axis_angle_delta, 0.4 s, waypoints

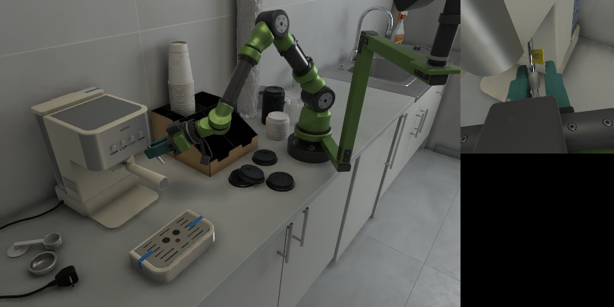R 536 205 146, 89 -9 -44, -10 -99 0, 22. Camera 366 1032 624, -6 -86 -51, -100 7 0

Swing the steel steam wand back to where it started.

position: 0.9 -2.8 0.0; rotation: 0.00 0.01 1.00 11.8; gripper: 2.1
